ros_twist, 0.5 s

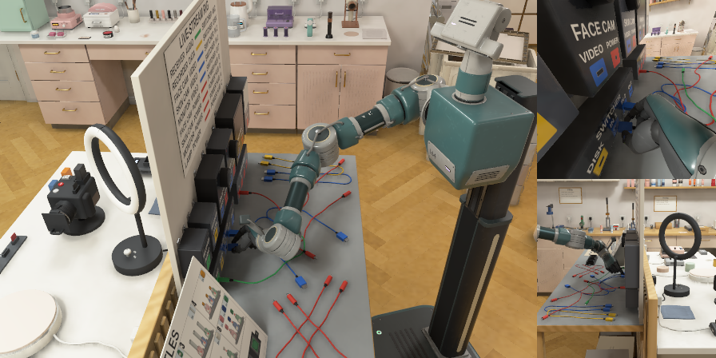R 672 -37 54, 65 -24 -72, -33 -95 2, 3, tips 10 40 121, 14 71 126, 7 45 63, -10 43 55, -22 42 51. Base. Camera 772 928 972, -17 -80 -58, -97 23 -3

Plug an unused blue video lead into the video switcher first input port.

twist: {linear: {x: -0.037, y: 0.006, z: -0.007}, angular: {x: 0.00, y: -0.07, z: -0.07}}
gripper: {position: 0.004}
thumb: {thumb_x: 0.001, thumb_y: -0.008, thumb_z: 0.001}
index: {index_x: -0.001, index_y: 0.000, index_z: 0.000}
middle: {middle_x: 0.000, middle_y: -0.001, middle_z: 0.004}
ring: {ring_x: 0.001, ring_y: -0.001, ring_z: 0.003}
little: {little_x: 0.000, little_y: -0.001, little_z: 0.003}
cmd_vel: {linear: {x: 0.001, y: 0.000}, angular: {z: 0.001}}
